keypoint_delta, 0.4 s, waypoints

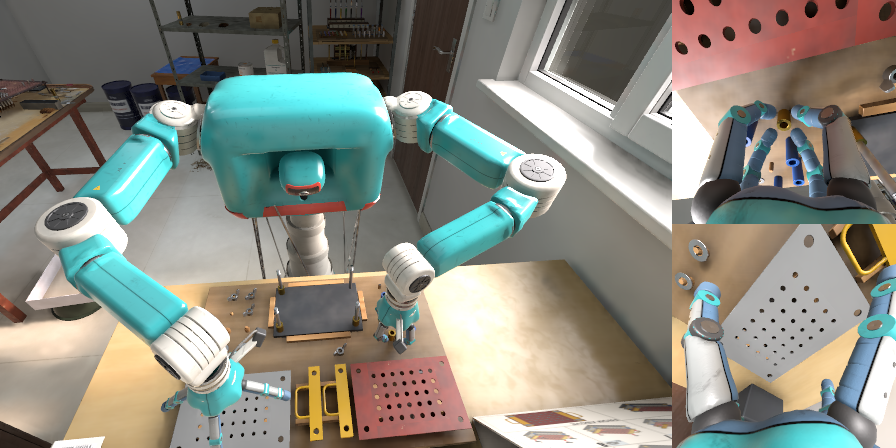R -179 591 190, 0 100 0, 9 0 -100, 126, tips 0 -82 118, 98 0 106, 0 81 119, -98 0 106. L 127 634 348, 0 100 0, -80 0 -60, 27, tips 0 20 123, 21 0 123, 0 -20 123, -20 0 123. Base. Camera 671, 0 67 74, 100 -1 0

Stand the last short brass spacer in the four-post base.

R500500500t500499500i500500500m500500500r500500500 L500503500503499503496499498t500495500i496500500m500503500r504500500 B500500500
